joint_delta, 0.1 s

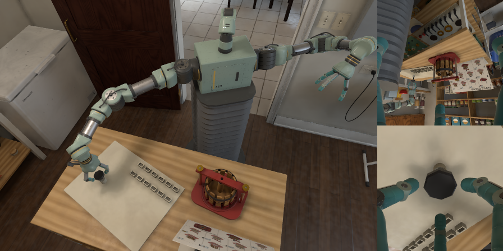R joints 81 79 -96 48 -109 94 -25, 350 -739 123, -1 1 -100, -81 58 2, 66, tips 0 -41 146, 35 20 147, -36 21 146. L joints 112 107 -80 109 -99 128 22, 257 465 363, 22 -53 -82, 65 71 -29, 142, tips 0 82 147, 71 -41 147, -71 -41 147. Torso joints 499. Base. Camera 978 -332 1279, -58 8 -81, 19 98 -4

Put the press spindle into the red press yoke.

R493496500479506492474501t500500500i500500500m500500500 L500500501500500501499500 B500500500
